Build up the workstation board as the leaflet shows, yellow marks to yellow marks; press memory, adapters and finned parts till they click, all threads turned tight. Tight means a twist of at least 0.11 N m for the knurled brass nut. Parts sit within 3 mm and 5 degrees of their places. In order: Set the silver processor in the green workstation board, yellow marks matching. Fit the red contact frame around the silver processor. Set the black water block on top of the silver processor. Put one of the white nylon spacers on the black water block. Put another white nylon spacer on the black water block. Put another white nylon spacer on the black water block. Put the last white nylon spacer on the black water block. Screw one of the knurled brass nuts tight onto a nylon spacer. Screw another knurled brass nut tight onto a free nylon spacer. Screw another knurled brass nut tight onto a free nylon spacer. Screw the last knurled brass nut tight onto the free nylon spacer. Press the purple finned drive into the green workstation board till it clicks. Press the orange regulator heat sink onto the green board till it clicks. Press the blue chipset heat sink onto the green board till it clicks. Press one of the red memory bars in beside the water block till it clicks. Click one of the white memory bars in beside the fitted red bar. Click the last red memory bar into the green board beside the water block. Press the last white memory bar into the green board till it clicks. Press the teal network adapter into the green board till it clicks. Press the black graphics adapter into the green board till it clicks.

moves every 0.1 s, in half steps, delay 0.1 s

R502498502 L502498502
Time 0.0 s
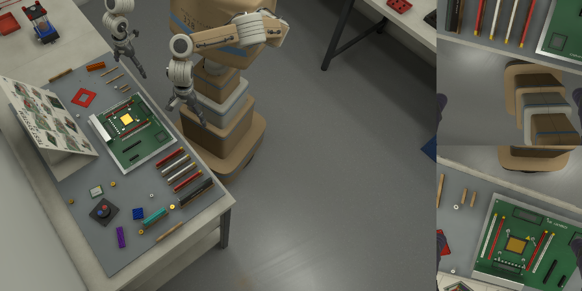C562 R410784492500600500581500441126t500426646i500574647e393700543 L472770427500600500419500559126t500575646i500426647e524694452

R502492502e495508493 L502492502
R502478502e483514487 L503478504e494484501
R500460502e479510484 L503460504e494466503
R501448504e485490486 L503448504e493456505
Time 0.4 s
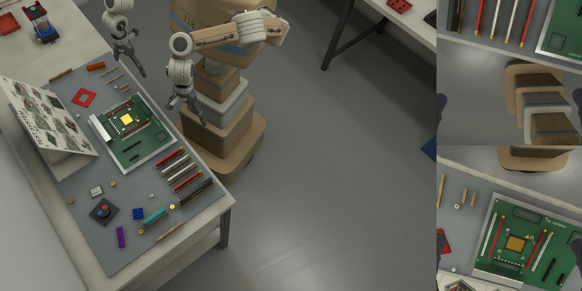C562 R411781492500600500581500441126t500426646i500574647e391701542 L472767427500600500419500559126t500575646i500426647e523693452

R503450504e497470493 L503448504e493456505
R503456504e501464494 L502456502e492460501
R502468502e501468494 L502468502e493468497
hold
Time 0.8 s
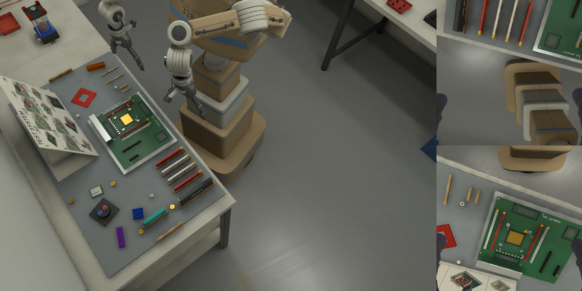C562 R410771493500600500581500441126t500426646i500574647e389696541 L472757427500600500419500558126t500575646i500426647e523683453

hold
hold
hold
hold
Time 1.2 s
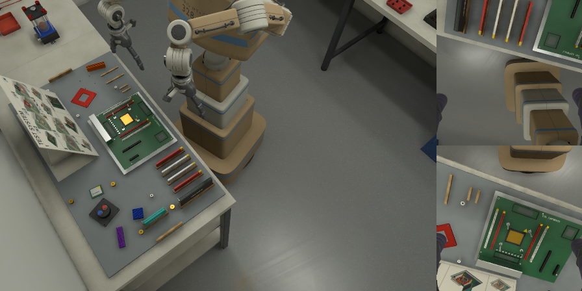C562 R410771492500600500581500441126t500426646i500574647e389694540 L472757427500600500419500559126t500575646i500426647e523681453

hold
hold
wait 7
Rt500508500i500492500 L513498506
Rt500512500i500488500 L528498509
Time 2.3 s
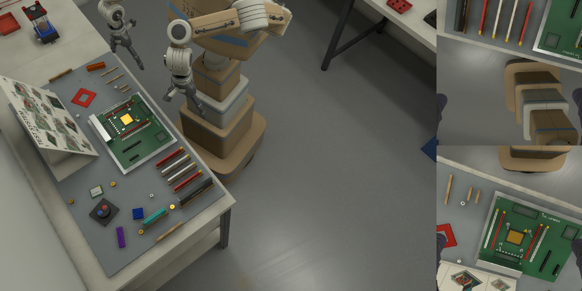C562 R410771492500600500581500441126t500426646i500574647e389694540 L472757427500600500419500559126t500575646i500426647e524681453

Rt500511500i500489500 L554498514
Rt500509499i500490499 L575498521
Rt500507500i500489500 L588498522
Ri500489500 L586496523
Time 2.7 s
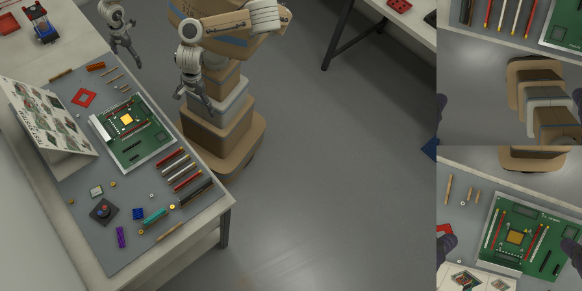C562 R410771492500600500581500441106t500438646i500561647e389694540 L482757430500600500419500559126t500575646i500426647e535679449

Rt500506500i500488500 L564496518
Rt500506500i500489498 L539498513
Rt500507500i500489494 L516498507
Rt500508500i500488488
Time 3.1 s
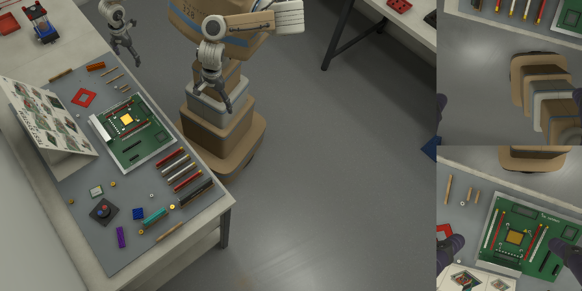C562 R411771492500600500581500441084t500446646i500547646e389694540 L495757433499600500419500559126t500575646i500426647e549678447

Rt500508499i500488486
Rt500508495i500490489 L503498504
Rt500508492i500497494 L503498504
Rt500509490i500498498
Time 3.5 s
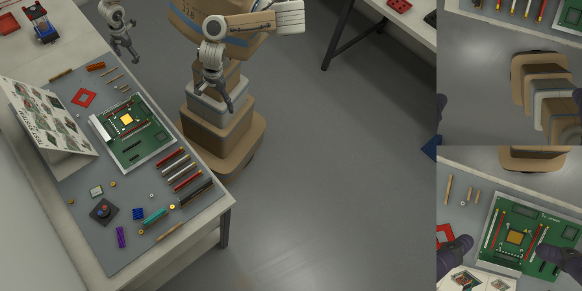C562 R410771492500600500581500441059t500456645i500531633e389694540 L496757433500600500419500559126t500575646i500426647e549678447

Rt500512489i500499499
R501496506t500514497i500488496 L501496504
Rt500497503i500499500 L501494504
Rt500497500
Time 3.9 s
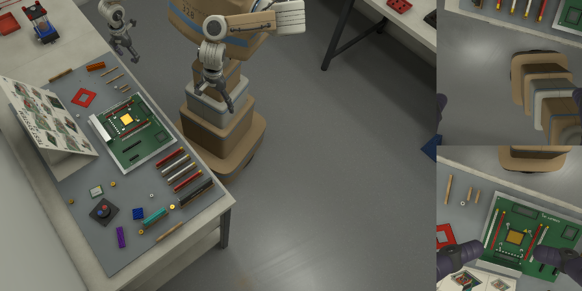C562 R411771492500600500581500441042t500470633i500528630e389694540 L496757433500600500419500559126t500575646i500426647e549678447

Rt500498494
Rt500503493
Rt500504497i500496499
Rt500510498i500483493 B501502504
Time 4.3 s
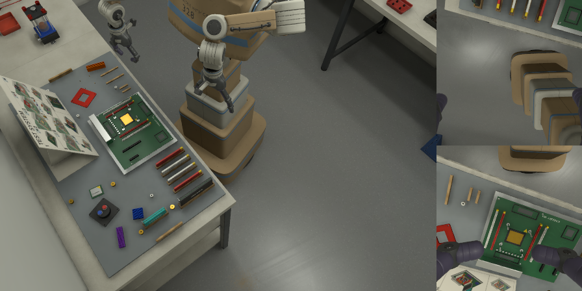C562 R411770493500600500581500441044t500469631i500529630e389694541 L496757433500600500419500559126t500575646i500426647e549678448

Rt500503499i500496499 B505507515
R502496502t500499500i500505502 B510515531
B514522546
B518529559
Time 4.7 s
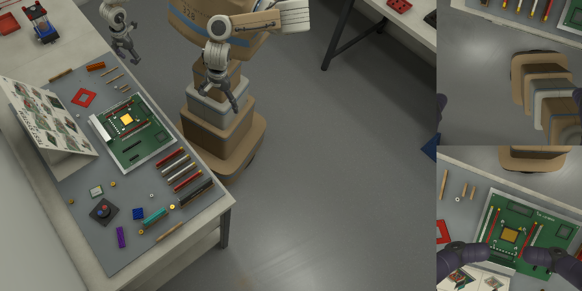C562 R414770486500600500583500445032t500473630i500522628e391694532 L502756431500600500416500555126t500575646i500426647e555678446

B520533568
Rt500499500 L505498503 B521535571
B521535572
B520532565
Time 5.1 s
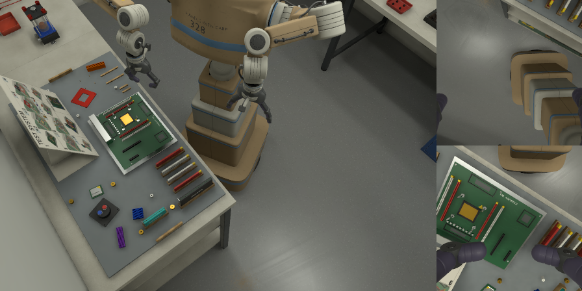C562 R433770456500600500592500462042t500471630i500529631e402694498 L530757418500600500408500538126t500575646i500426647e579678445

R499498506 B517528557
B513521544
B509514530
B505507515
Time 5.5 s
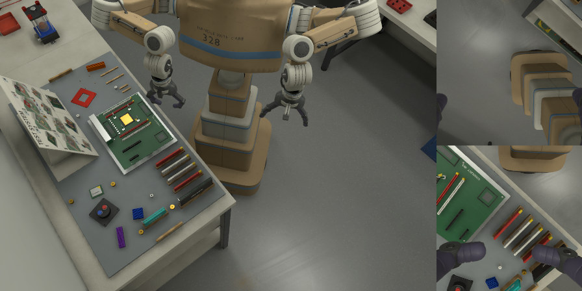C562 R456770434499600500597501478042t500470630i500529631e416694471 L558757413500600500403500522126t500575646i500426647e601678448

B506504512
B512505522
B520510538
B527514553
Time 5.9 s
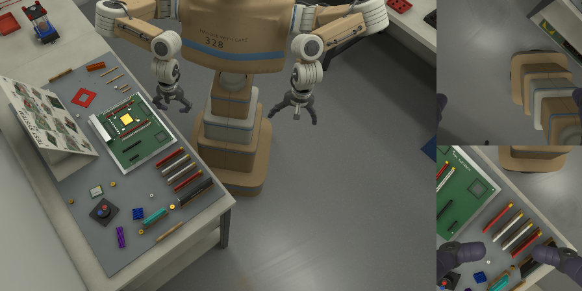C562 R461770429500600499599500483042t500470630i500529631e421694461 L564756413500600500401500517126t500575646i500426647e606678448

B533518564
B536520570
B537520573
B535519569
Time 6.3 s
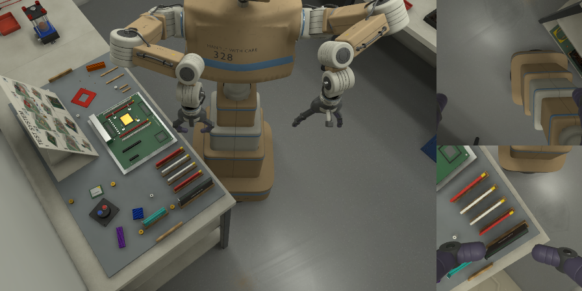C562 R482771405500600500600500500042t500470630i500529631e437694431 L587757408500600500400500499126t500575646i500426647e621678451

B532517561
B527514552
B520510538
B511506521
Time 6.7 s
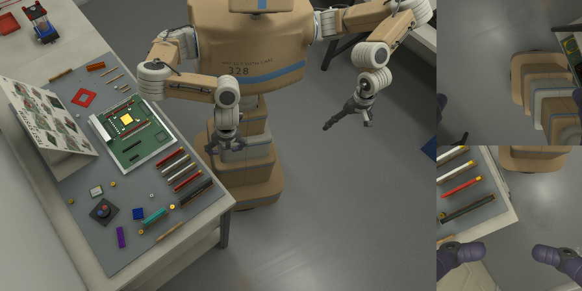C562 R508770387500600500598500518042t500470630i500529631e458694404 L610757408500600500402500481126t500575646i500426647e636678457

hold
hold
hold
hold
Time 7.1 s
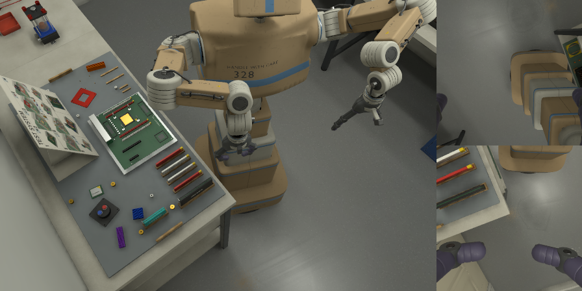C562 R514770384500600500598500522042t500470630i500529631e463694399 L615757409500600500403500478126t500575646i500426647e639678459

hold
hold
hold
hold
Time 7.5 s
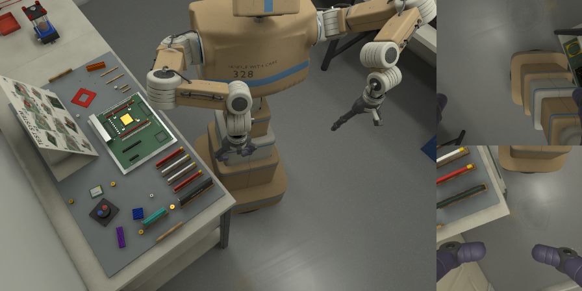C562 R514770383500600500598500522042t500470630i500529631e463694399 L615757408500600500403500478126t500575646i500426647e639678458

hold
hold
R488502502
R474508503500498500500e480498502
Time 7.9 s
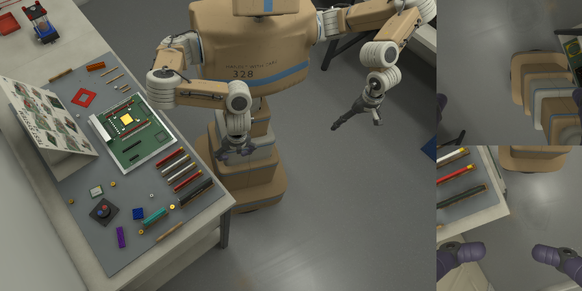C562 R513770384500600500598500522042t500470630i500529631e463694399 L615757409500600500402500478126t500575646i500426647e639678458

R451518501e459492508
R431526501500496500500e441490511
R411534500500496500500e426490518
R398538499500494500500e419496521
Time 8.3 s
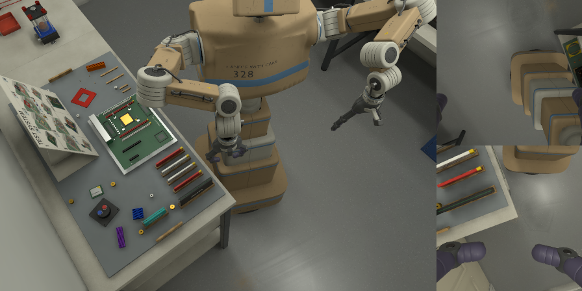C562 R504774384500600500597500524042t500470630i500529631e455693400 L615757409500600500402500478126t500575646i500426647e639678458

R394540499500494500500e416516518
R394540499500494500500e414528516
R394542501500496500500e416536520
R394542499500496500500e421538525
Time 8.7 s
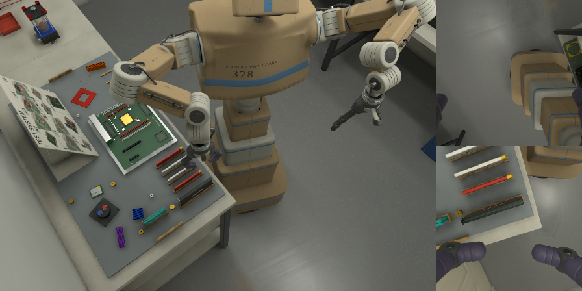C562 R483783383500600500596500528042t500470630i500529631e437695405 L614757409500600500402500478126t500575646i500426647e639678458

R394542499500494502500
R396538499498494502500
R398538501498496502500
R398540501498496500500
